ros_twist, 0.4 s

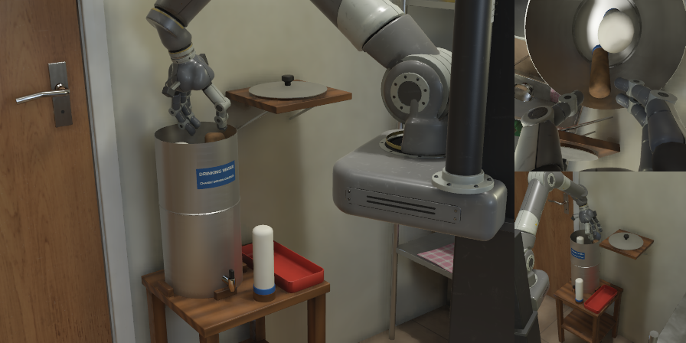R 678 -203 913, -8 -34 -94, 100 -5 -6, 57, tips 0 -41 176, 30 32 178, 0 39 178, -30 87 178. Base. Camera -351 1169 1356, 51 -80 -32, -84 -53 -3

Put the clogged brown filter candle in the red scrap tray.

twist: {linear: {x: -0.004, y: -0.014, z: -0.038}, angular: {x: 0.00, y: 0.00, z: 0.00}}
gripper: {position: 0.057}
thumb: {thumb_x: 0.000, thumb_y: 0.000, thumb_z: 0.000}
index: {index_x: 0.000, index_y: 0.000, index_z: 0.000}
middle: {middle_x: 0.000, middle_y: 0.000, middle_z: 0.000}
ring: {ring_x: 0.000, ring_y: 0.000, ring_z: 0.000}
cmd_vel: {linear: {x: 0.000, y: 0.000}, angular: {z: 0.000}}
